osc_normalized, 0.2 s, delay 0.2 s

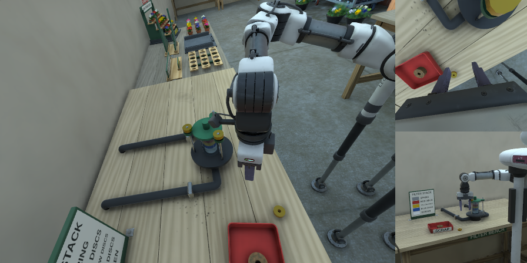R 647 266 131, 0 0 -100, -16 -99 0, 50. Base. Camera 673 526 534, 23 -68 -70, -97 -14 -19

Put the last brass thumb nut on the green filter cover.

[-0.143, 0.127, -0.150, 0.010, 0.001, 0.188, 0.03, 0.000, 0.000, 0.000]
